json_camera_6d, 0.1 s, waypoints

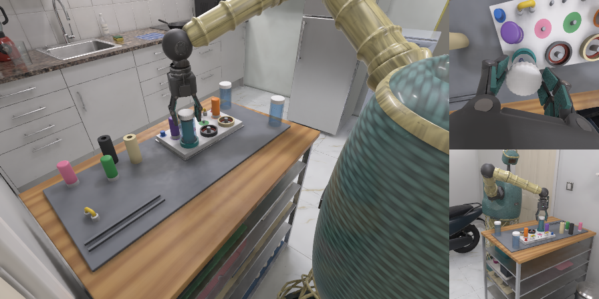R -131 -113 826, 1 80 60, 95 -20 25, 66. Base. Camera 546, -2 -80 -60
{"arm": {"position": [-0.131, -0.113, 0.826], "rotation": [-0.323, -0.562, 0.761, 0.946, -0.204, 0.251], "gripper": 0.066}, "base": [0.000, 0.000, 0.000]}

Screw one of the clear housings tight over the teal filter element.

{"arm": {"position": [-0.131, -0.113, 0.825], "rotation": [-0.553, -0.491, 0.673, 0.833, -0.339, 0.437], "gripper": 0.066}, "base": [0.000, 0.000, 0.000]}
